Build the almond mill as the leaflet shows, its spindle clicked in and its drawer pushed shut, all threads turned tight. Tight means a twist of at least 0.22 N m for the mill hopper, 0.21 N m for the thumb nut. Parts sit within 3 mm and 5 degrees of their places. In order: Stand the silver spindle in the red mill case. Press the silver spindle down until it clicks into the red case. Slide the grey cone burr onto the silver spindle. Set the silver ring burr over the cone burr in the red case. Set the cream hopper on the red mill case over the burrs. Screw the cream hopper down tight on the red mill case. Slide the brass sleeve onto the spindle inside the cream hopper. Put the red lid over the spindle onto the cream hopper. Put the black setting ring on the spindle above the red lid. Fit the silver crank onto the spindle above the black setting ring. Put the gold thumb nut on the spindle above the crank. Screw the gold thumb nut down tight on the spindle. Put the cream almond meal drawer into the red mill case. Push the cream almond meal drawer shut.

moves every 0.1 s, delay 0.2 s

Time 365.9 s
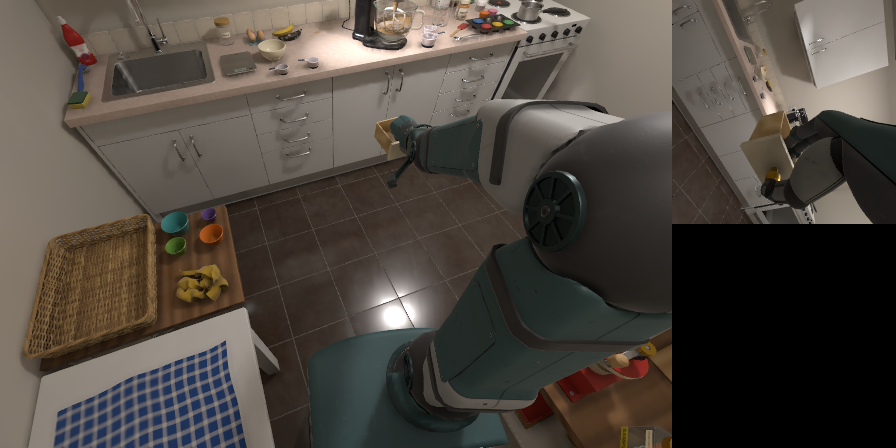C555 R547618390533584544461469587029t516524625i524566625m506569625e542530271 E493555

B495500553
B496500548
R501500500 B497500543
B497500538
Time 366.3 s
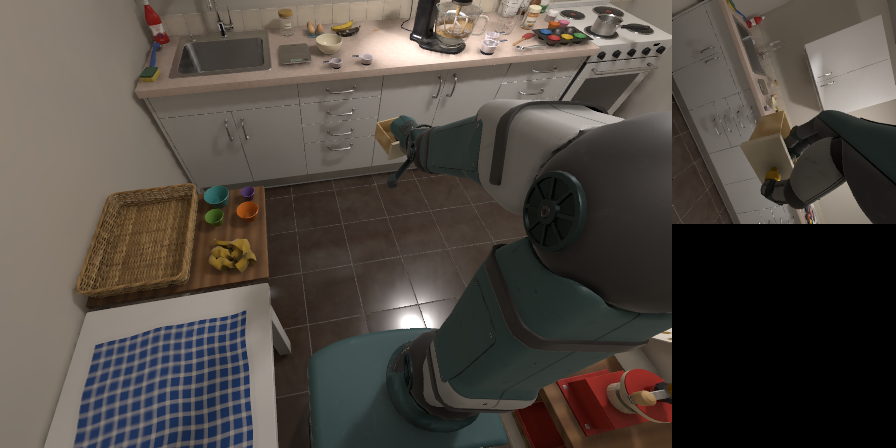C555 R547618390533584544461469587029t516524625i524566625m506569625e542530271 E493555

B497500533
B498500528
B498500522
B499500516
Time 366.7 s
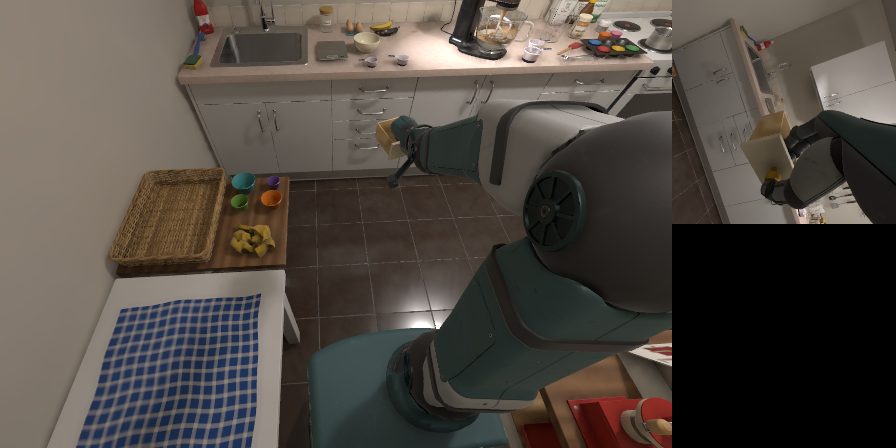C555 R547618390533584544461469587029t516524625i524566625m506569625e542530272 E493555

R501499500 B499500510
hold
Rt500516496 B502500499
B506500494
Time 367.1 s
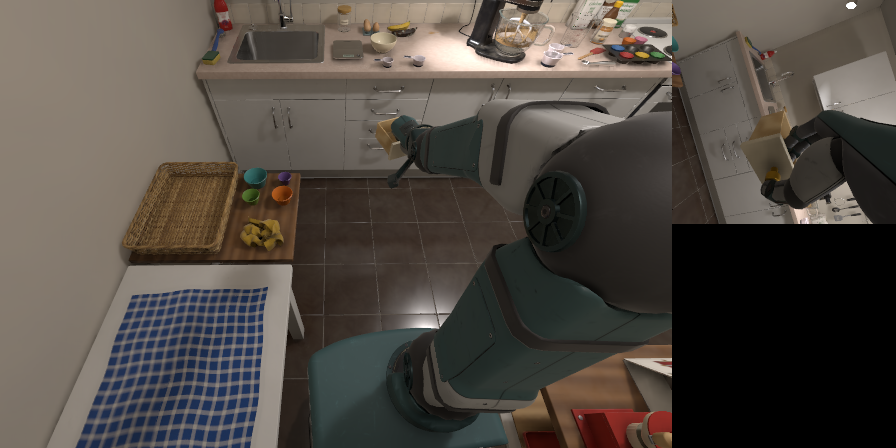C555 R547618390533584544462469587029t516524625i524566625m506569625e542530271 E493555

B510500490
B514500486
B519499482
B523499477
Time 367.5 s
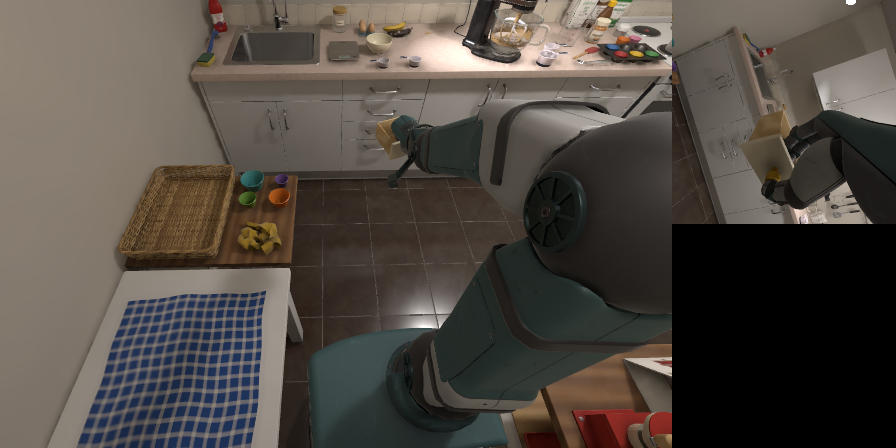C555 R547618390533584544462469587029t515524625i524566625m506569625e542530271 E493555

B527499475
B531499472
B536499468
R501500501 B539499464
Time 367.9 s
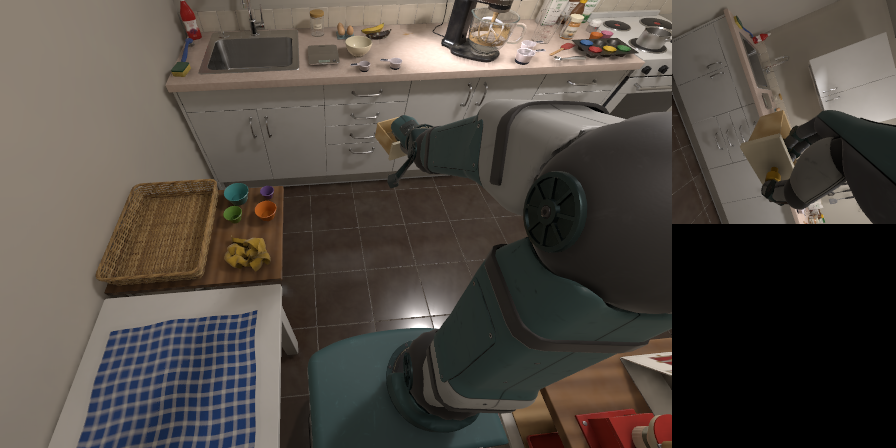C555 R547618390533584544462469587029t515524625i524566625m506569625e542530272 E493555

B543498459
B546498455
B549498453
B552497450
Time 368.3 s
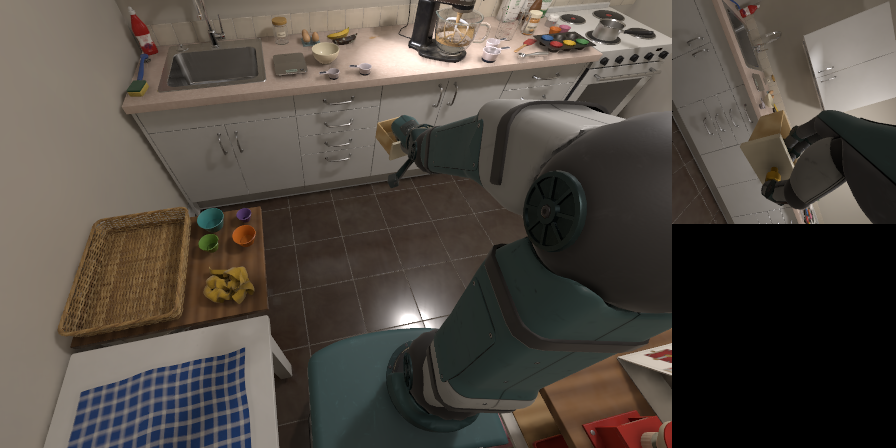C555 R548618390533584544462469587029t515524625i524566625m506569625e542530272 E493555

B556497446
B559497445
R501501501 B561497443
B563496439
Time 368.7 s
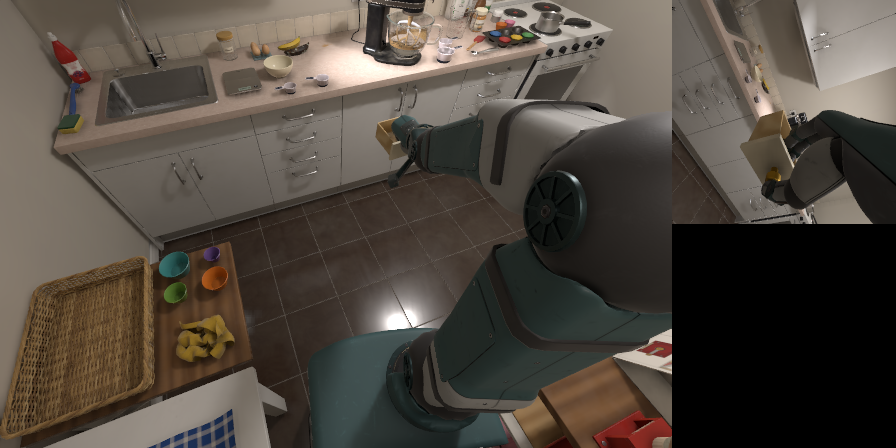C555 R548618390533584544462469587029t515524625i524566625m506569625e542530268 E493555

B565496437
B568496436
B570495435
B571495432
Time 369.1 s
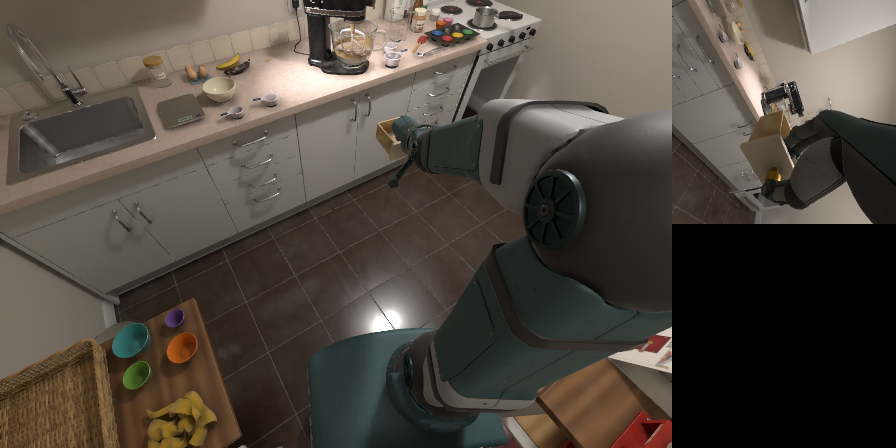C555 R548618390533584544462469587029t515524625i524566625m506569625e542530268 E493555

B571495432
R502499499 B572495432
B574495430
B575495430
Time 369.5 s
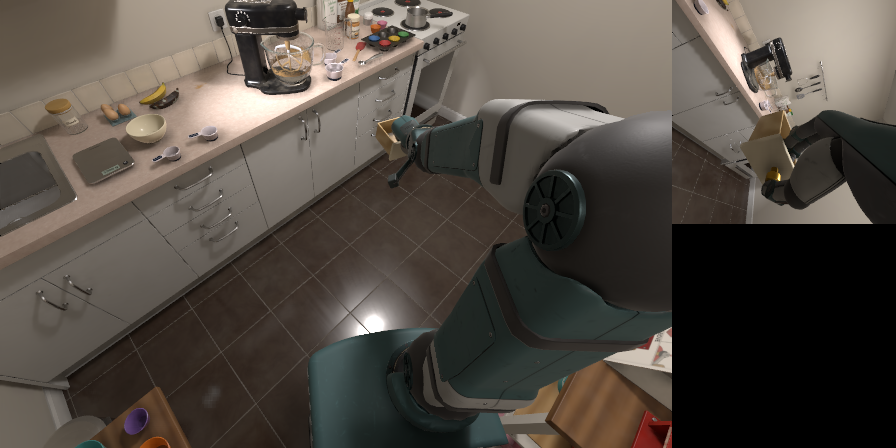C555 R548618390533584544462469587029t515524625i524566625m506569625e542530271 E493555

B574494429
B574494429
B574494431
B574495432
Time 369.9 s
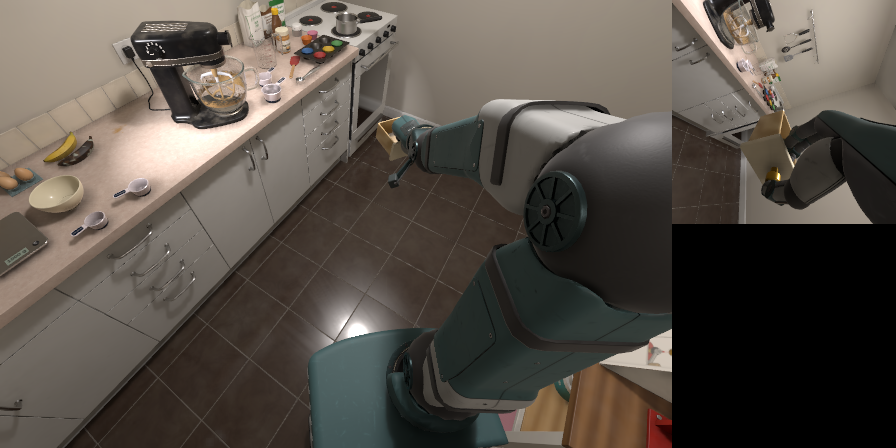C555 R548618390533584544462470587029t515524625i524566625m506569625e543530267 E493555

B572495433
R501500500 B571495434
B570495435
B569495437
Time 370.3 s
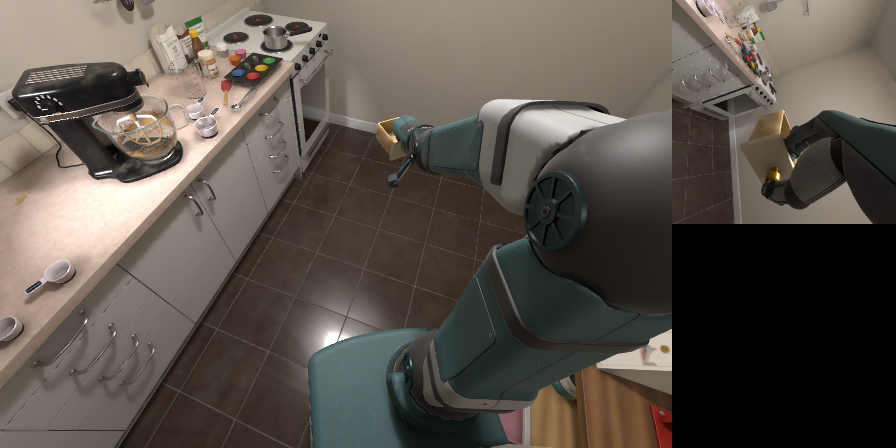C555 R548618390533584544462470587029t515524625i524566625m506569625e543530267 E493555

B567496439
B565496443
B562496444
Rt501516496i500494499 B560496446
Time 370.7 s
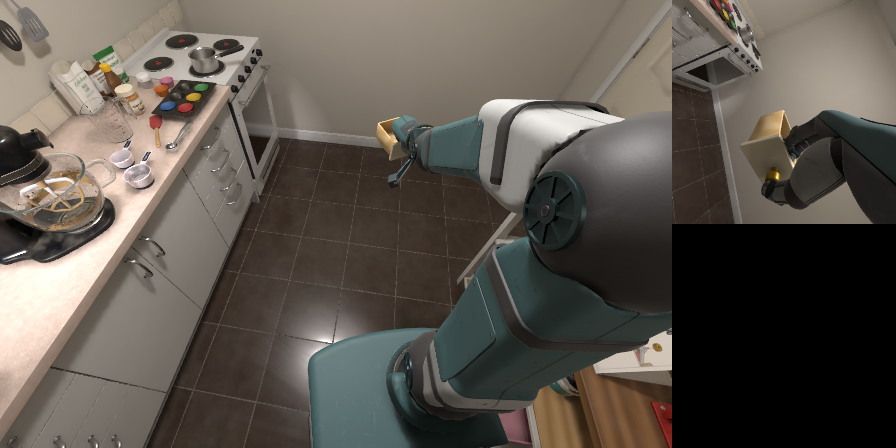C555 R548618390533584544462470587029t515524625i524566625m506569625e542530267 E493555

B557497449
B554497453
R500499499 B551498455
B548498458
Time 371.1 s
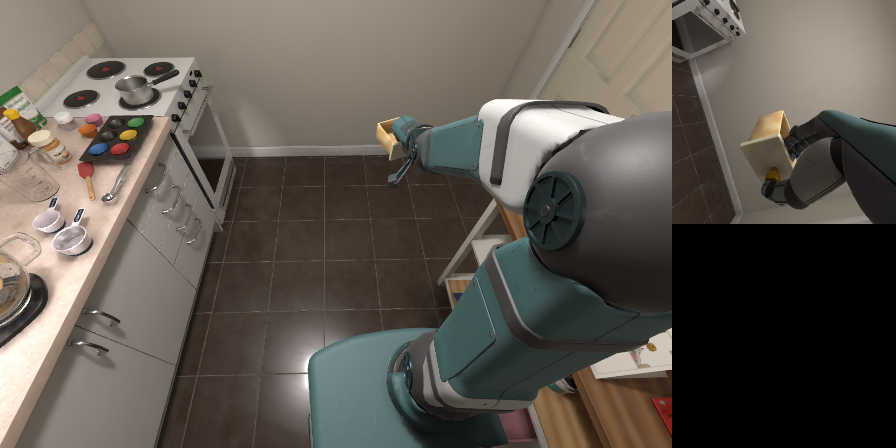C555 R548618390533584544462470587029t515524624i525567626m506569625e542530271 E493555

B545498460
B541499464
B538499469
B534499471
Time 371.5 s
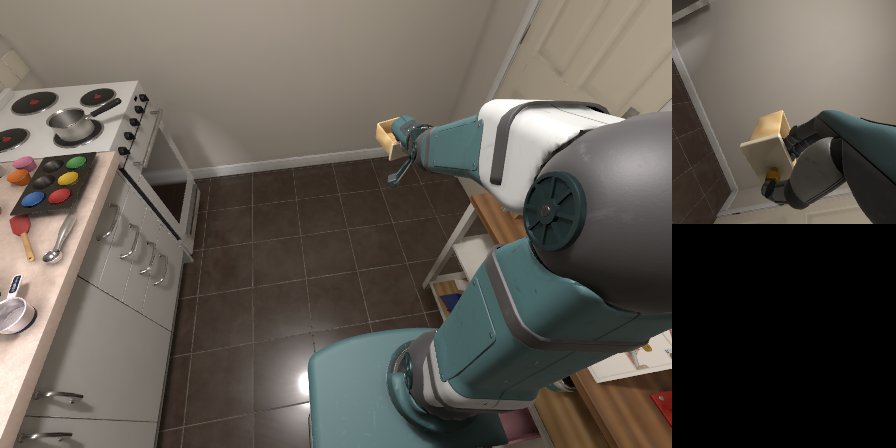C555 R548618390533584544462470587029t515524624i525567626m506569625e542530271 E493555

B530499474
B525500479
B521500483
R499499499 B517500485
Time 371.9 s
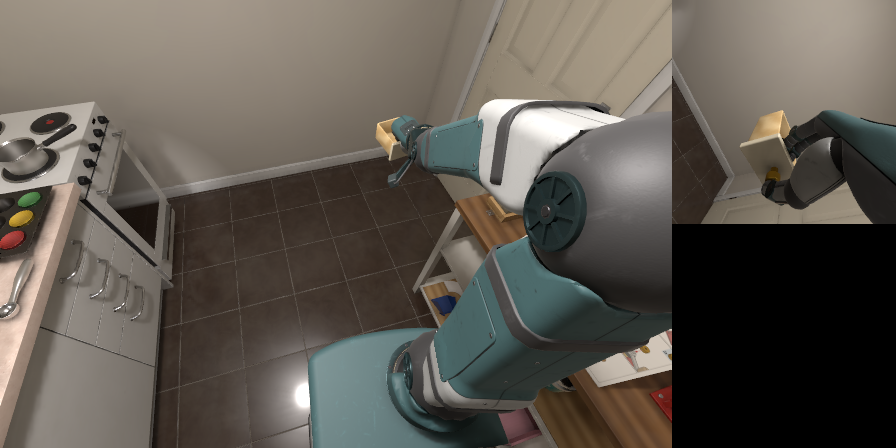C555 R548618390533584544462470587029t515524624i525567626m506569625e542530271 E493555

B514500487
B509500491
B505500495
B501500495
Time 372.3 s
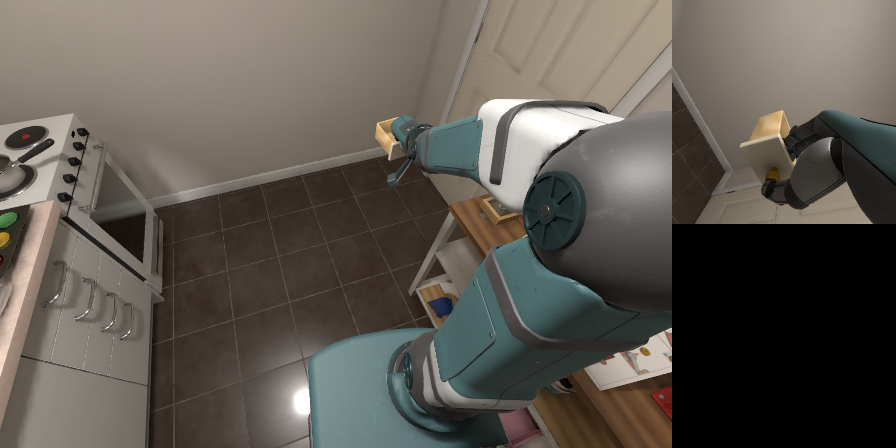C555 R547618390533584544462469587029t515524624i525567626m506569625e542530271 E493555

B500500491
Rt502516496m499493497 B499500483
B500500475
R501500500 B500500468
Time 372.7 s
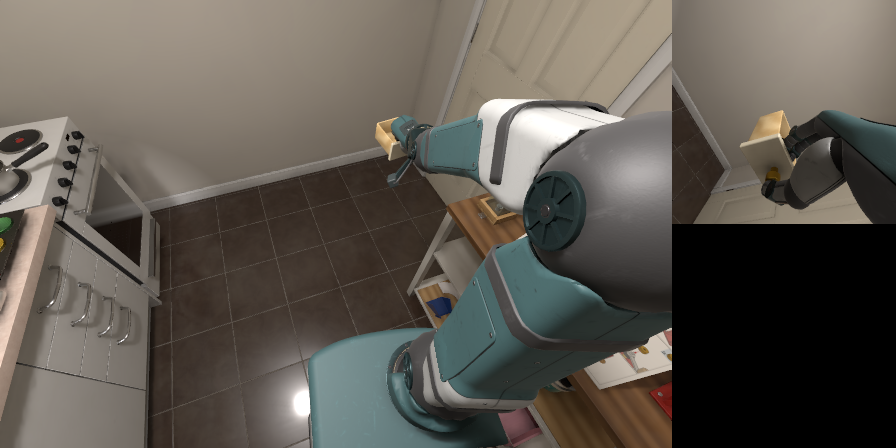C555 R547618390533584544462469587029t516524624i525567626m506569625e542530271 E493555

B500500461
B500500455
B500500449
R501500500 B500500444
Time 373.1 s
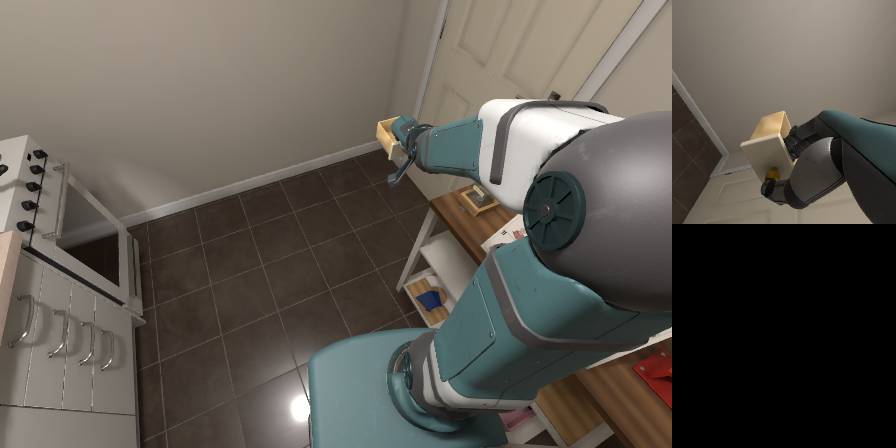C555 R548618390533584544462469587029t516524624i525567626m506569625e542530271 E493555

B500500438
B500500433
B499500428
B499500425
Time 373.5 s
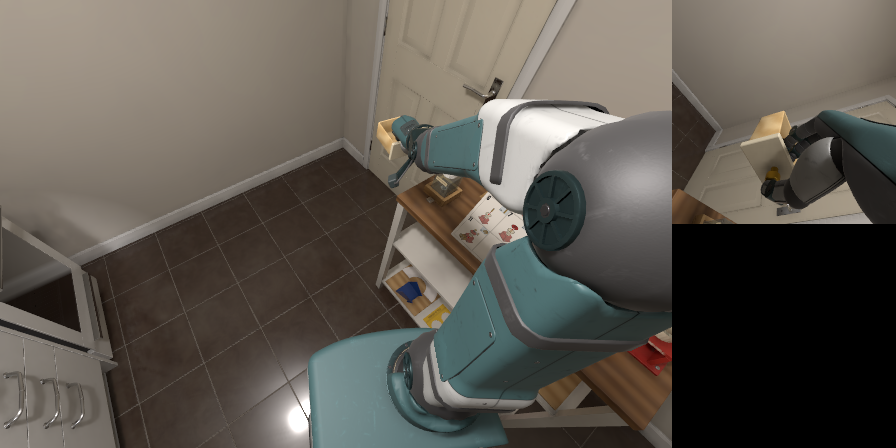C555 R548618390533584544462469587029t516524624i525567626m506569625e542530271 E493555

B500500422
B500500420
R501500500 B499500418
B499500417
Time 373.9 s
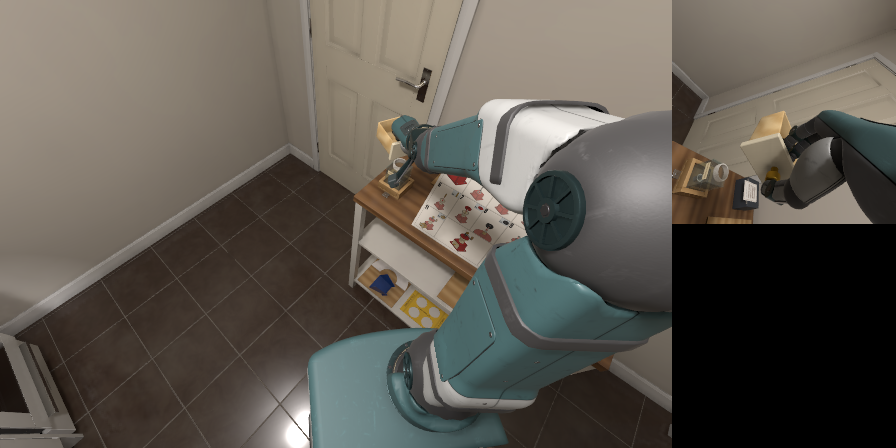C555 R548618390533584544462469587029t516524624i525567626m506569625e542530271 E493555

R501499499501500500500 B500500417
B500500419
B500500420
B500500422
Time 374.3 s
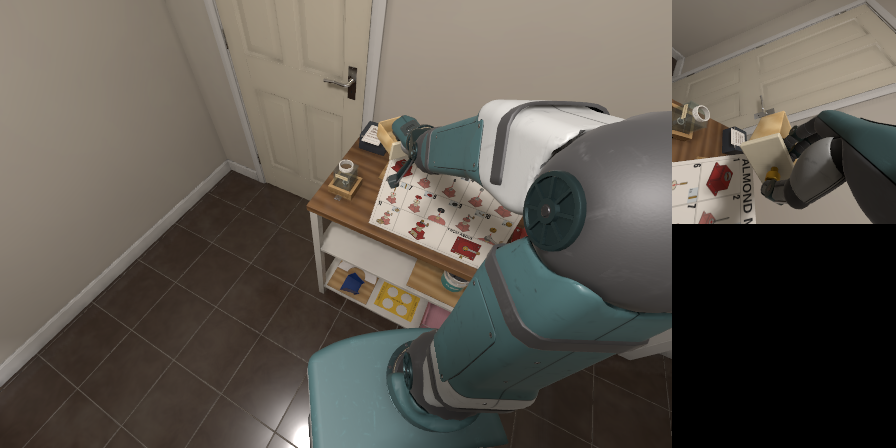C555 R548618390533583544462469587029t516524624i525567626m506569625e542530271 E493555

B499500425
B499500429
B500500433
B500500438
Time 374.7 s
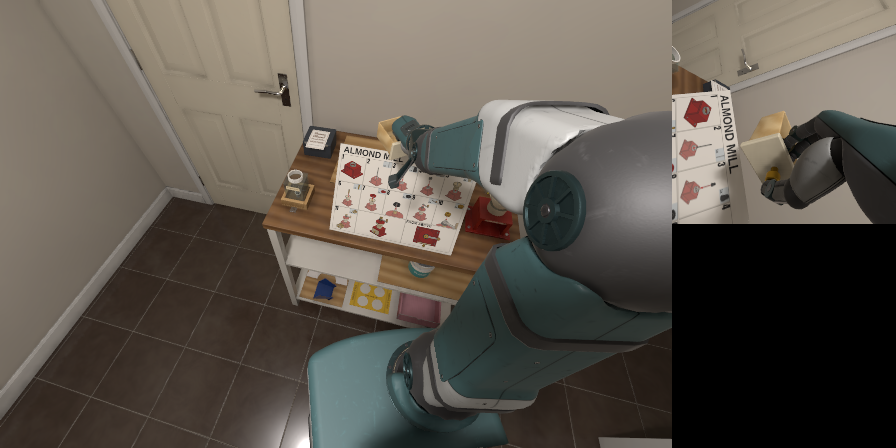C555 R548618390533583544462469587029t516524624i525567626m506569625e542530271 E493555

Rt500516496i499493498m500494499 B500500444
B500500449
R499499499 B500500456
R499500500 B499500463
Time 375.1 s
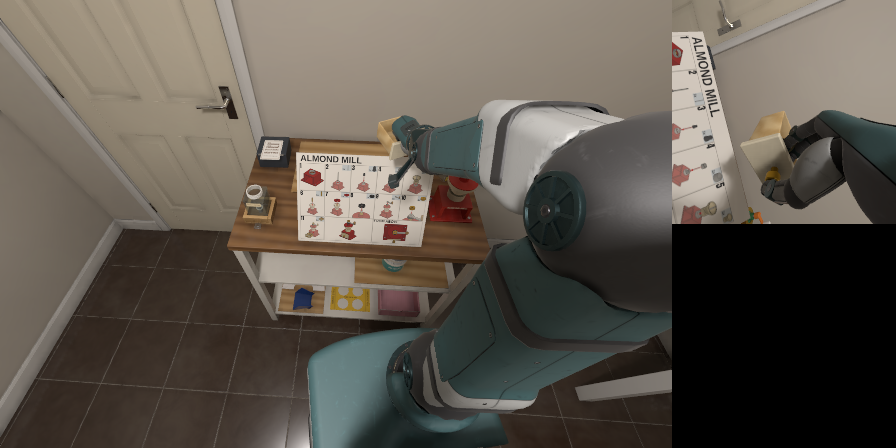C555 R548618390533583544462469587029t516524624i525567626m506569625e542530271 E493555

B499500470
B500500477
B500500485
R499500500 B500500493
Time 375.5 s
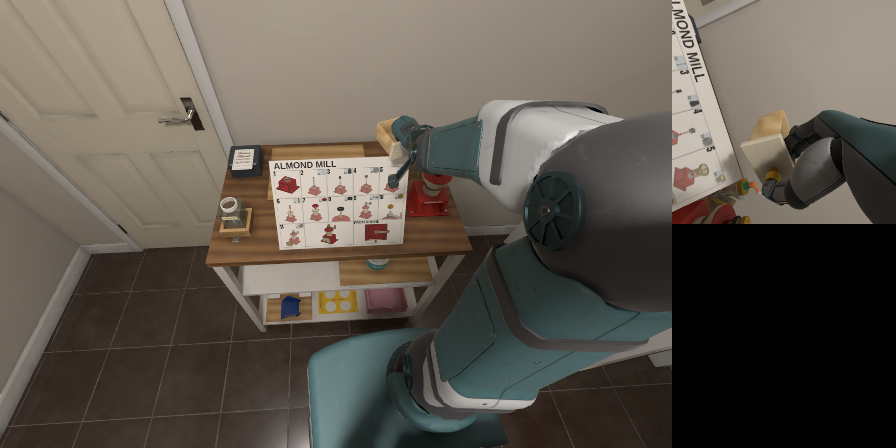C555 R548618390533583544462469587029t515524624i525567626m506570625e542530271 E493555

hold
hold
hold
hold
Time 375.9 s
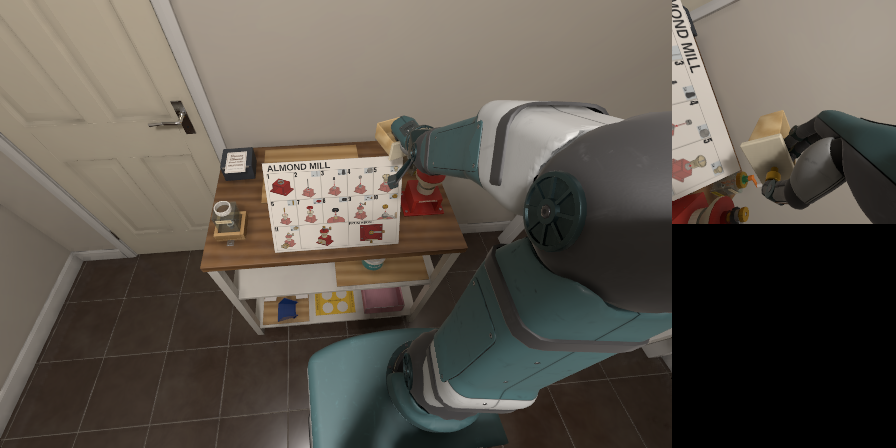C555 R547618390533583544462469587029t515524624i525567626m506570625e542530271 E493555

B494500500
B481500500
B465500499
B454500498
B450500498
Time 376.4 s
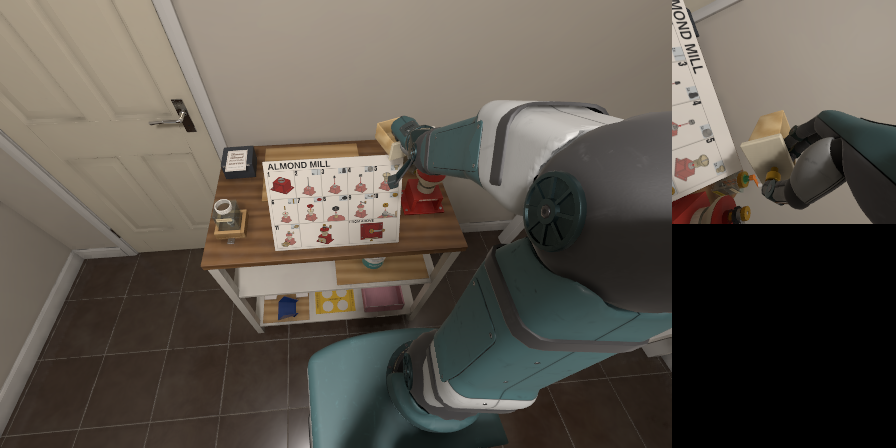C555 R548619390533584544462469587029t515524624i525567626m506570625e543530267 E493555

B454500499
Rt502516496m500493497 B464500499
B480500499
hold
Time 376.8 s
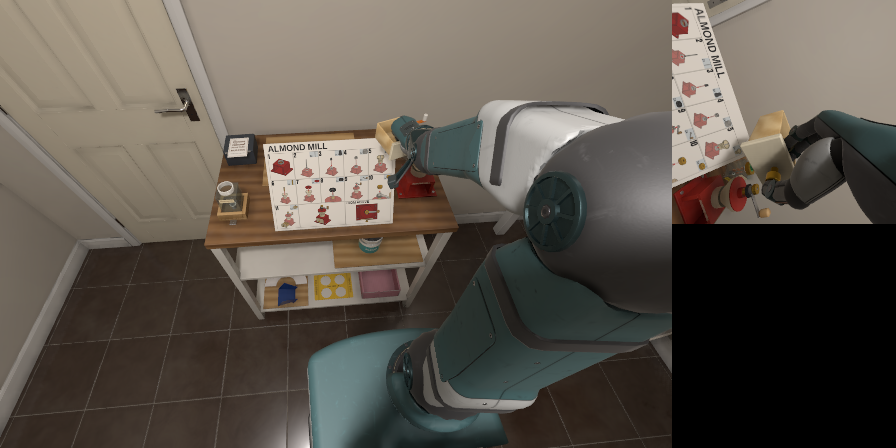C555 R547618390533583545462469587029t515524624i525567626m506570625e542530270 E493555

hold
hold
hold
hold
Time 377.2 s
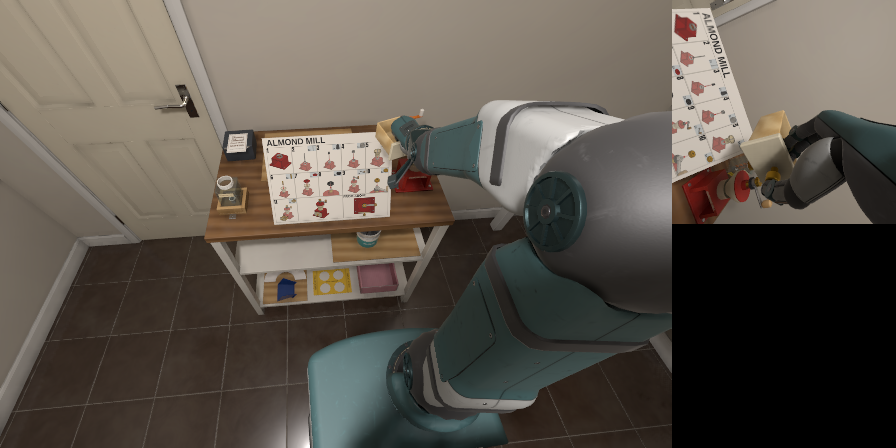C555 R547619390533583544462469587028t516524624i525566626m506569625e542530271 E493555

hold
hold
hold
hold
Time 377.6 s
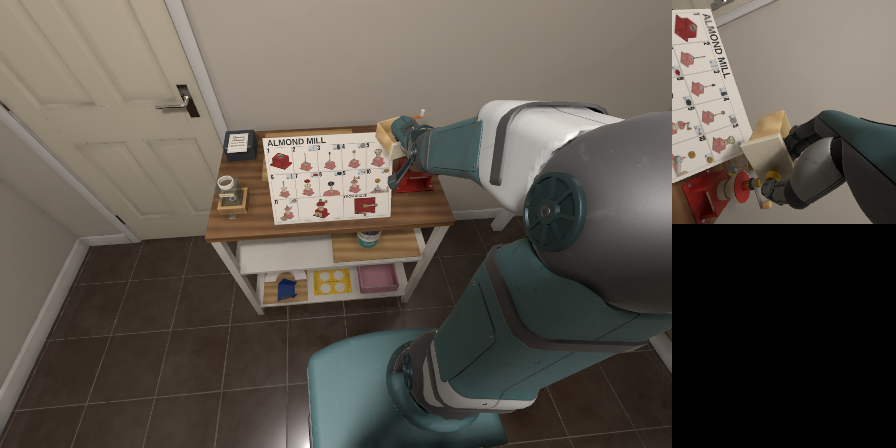C555 R547618390533583544462469587028t516524624i525566626m506569625e542530271 E493555

R506507501500501500500
R512516504500503500500
R518523506500504500500
R522529506500505500500
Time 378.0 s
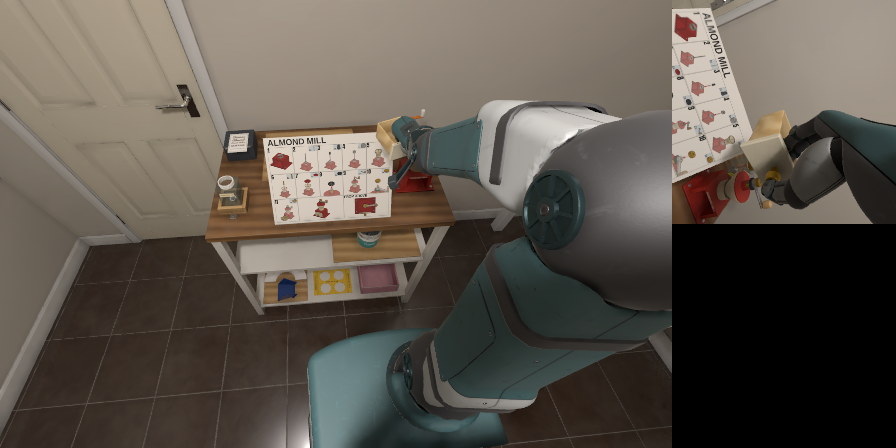C555 R549620391534583544463469587028t516524624i525566626m506569625e543530275 E493555

R526534507500505499500
R529537509500506499500
R530539510500506499500
R531539509499506499500
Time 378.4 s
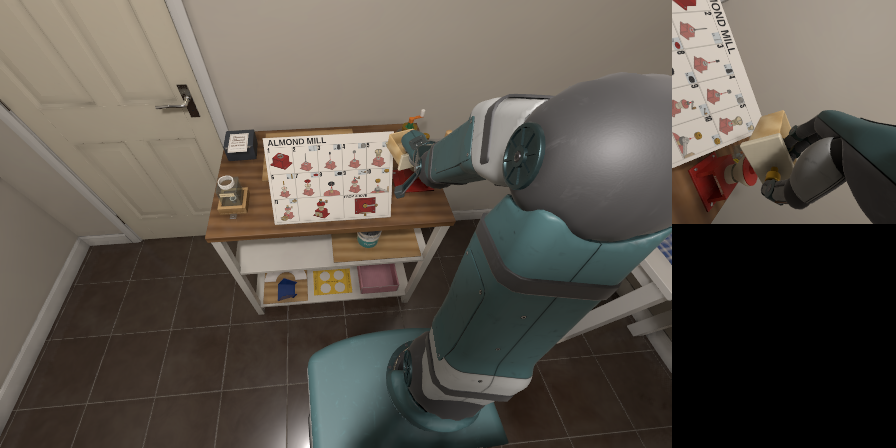C555 R558632393536583542468469590028t516524624i525566626m506569625e544532285 E493555

R531539509499506499500
R530539509500505499500
R527541509500505499500
R523543510500504500500
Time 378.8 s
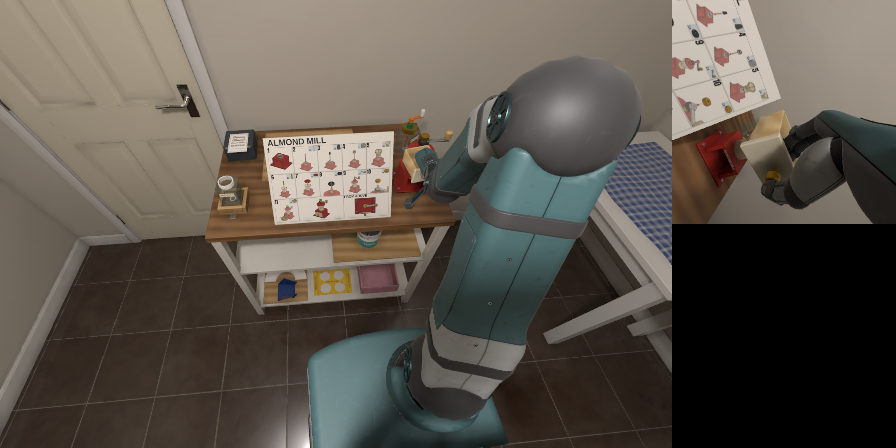C555 R571649397541584537476471592028t516524624i525566626m506569625e550539303 E493555

R518545510500503500500
R514546511500502499500
R510546511
R505544510
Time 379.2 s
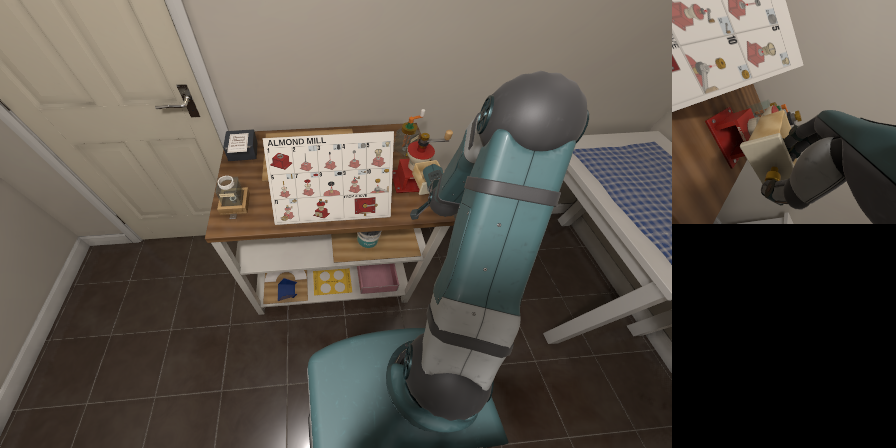C555 R581668402543584534481471594028t516524624i525566626m506569625e557551320 E493555

R502540509
R501536509
R501531510
R501526510
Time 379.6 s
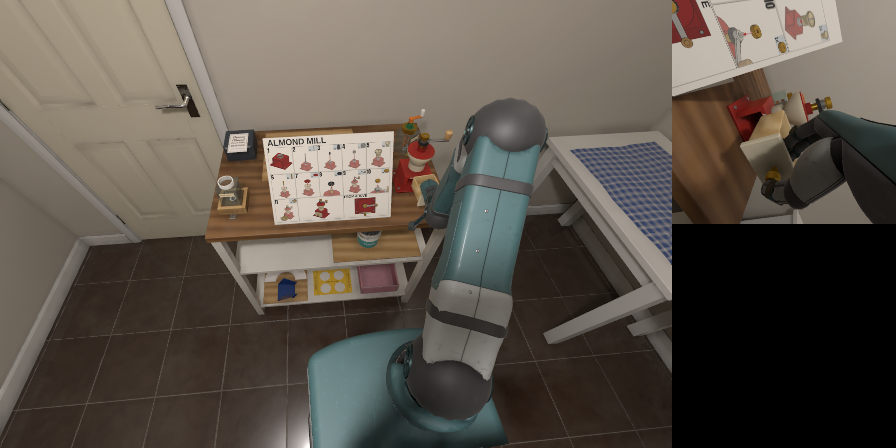C555 R584690407544583534482471594028t516524624i525566626m506569625e562571336 E493555

R500520509
R499515508500499500500
R499508505
hold
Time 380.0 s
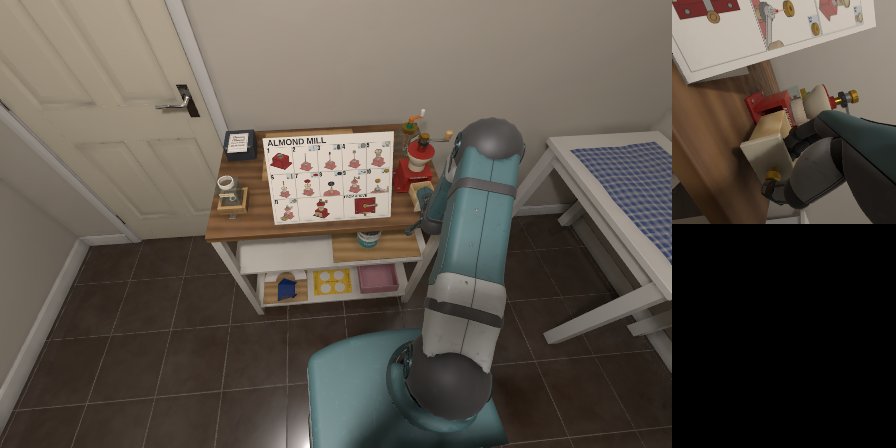C555 R585700410544583534482471594028t516524624i525566626m506569625e563578340 E493555

hold
hold
hold
R499499506499500502500
R498499511497500503500
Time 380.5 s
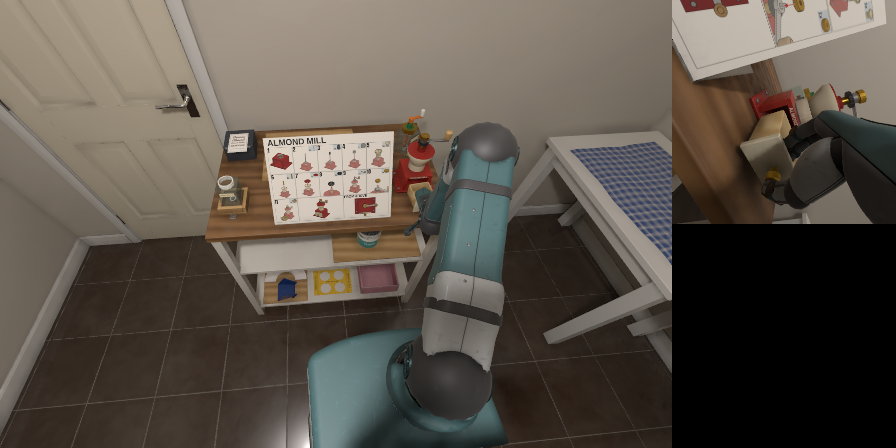C555 R584702412544583534481471594028t516524624i525566626m506569625e563581341 E493555

R499499511498500502500
R500499507
R501500504
R502500502
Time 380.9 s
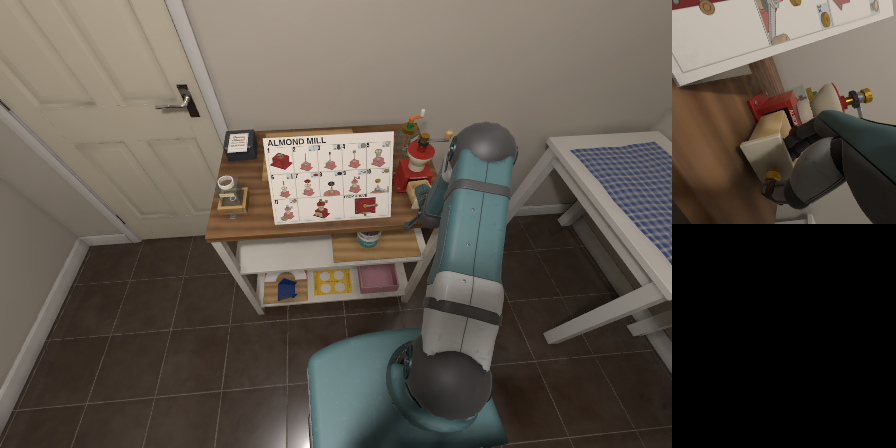C555 R584702416542585532482473595028t516524624i525566626m506569625e563581341 E493555

R503500501500500499500
R503500501
R502500501
R501499502
